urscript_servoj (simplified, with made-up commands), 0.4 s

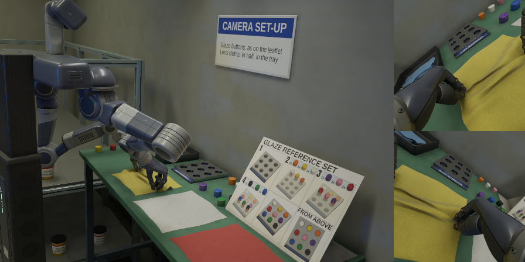R joints 70 73 -138 132 2 -74 107, 335 -205 17, 4 7 -100, 97 -26 2, 0, tips 14 37 126, 24 52 126, 5 52 126, -10 40 65, -21 39 59. L joints -32 2 -6 113 -11 -77 24, 388 -10 18, 0 -9 -100, -97 26 -3, 0, tips 16 -40 125, 24 -49 125, 6 -47 125, -9 -40 64, -21 -39 57. Torso joints 607. Base. Camera -525 -1304 627, 67 69 -26, 73 -68 6
right: servoj([1.2272, 1.2662, -2.4049, 2.3115, 0.0380, -1.2946, 1.8681])
right: rq_move(255)
right: set_thumb([0.014, 0.037, 0.126])
right: set_index([0.024, 0.052, 0.126])
right: set_middle([0.005, 0.052, 0.126])
right: set_ring([-0.010, 0.040, 0.065])
right: set_little([-0.021, 0.039, 0.059])
left: servoj([-0.5605, 0.0341, -0.1071, 1.9663, -0.1866, -1.3487, 0.4135])
left: rq_move(255)
left: set_thumb([0.016, -0.040, 0.125])
left: set_index([0.024, -0.049, 0.125])
left: set_middle([0.006, -0.047, 0.125])
left: set_ring([-0.009, -0.040, 0.064])
left: set_little([-0.021, -0.039, 0.057])
set_torso([0.607])
set_base([0.000, 0.000, 0.0000])

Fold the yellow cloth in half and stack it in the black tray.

right: servoj([1.2277, 1.2662, -2.4053, 2.3110, 0.0376, -1.2937, 1.8686])
right: set_thumb([0.022, 0.086, 0.096])
right: set_index([0.017, 0.028, 0.113])
right: set_middle([0.004, 0.031, 0.111])
right: set_ring([-0.010, 0.040, 0.061])
right: set_little([-0.020, 0.040, 0.055])
left: servoj([-0.5600, 0.0384, -0.1068, 1.9657, -0.1856, -1.3528, 0.4120])
left: set_thumb([0.022, -0.085, 0.097])
left: set_index([0.015, -0.026, 0.112])
left: set_middle([0.003, -0.027, 0.110])
left: set_ring([-0.010, -0.040, 0.059])
left: set_little([-0.021, -0.040, 0.054])
set_base([0.000, 0.000, -0.0003])
